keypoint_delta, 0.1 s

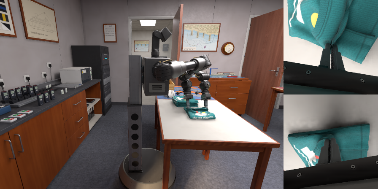R 423 462 1228, 6 95 -30, 8 29 95, 2. L 584 463 1223, -2 90 -43, 5 43 90, 5. Base. Camera 509, 0 27 96, 100 0 0

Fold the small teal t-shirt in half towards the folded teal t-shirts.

R502501501499497487501504508 L503501499501507514499494487 B500500500
